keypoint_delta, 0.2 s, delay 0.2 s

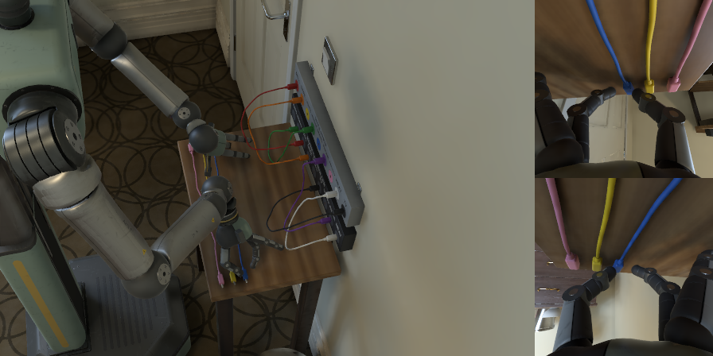R 3 1527 789, 32 82 -47, 82 0 58, 22, tips 0 -21 145, 23 101 131, 0 19 146, -23 102 129. L -100 1527 1193, 6 82 57, -99 0 11, 23, tips 0 21 145, 23 -102 129, 0 -19 147, -23 -103 129. Base. Camera 1551, 3 82 58, 100 -4 0

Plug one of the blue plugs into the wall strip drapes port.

R502507499497500497504499502t500500500i500503497m500501499r500500500 L501506502505499500496499501t500500500i500499500m500500500r500500500 B500500500
